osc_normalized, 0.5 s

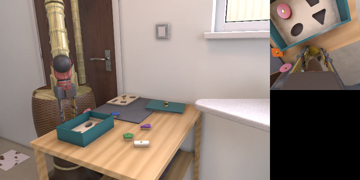R 302 -191 32, 0 0 -100, -26 -96 0, 39. Camera 1128 -768 436, -57 78 -27, 81 58 -3

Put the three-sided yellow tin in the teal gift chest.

[0.107, -0.046, 0.431, -0.014, 0.003, 0.318, 0.51]
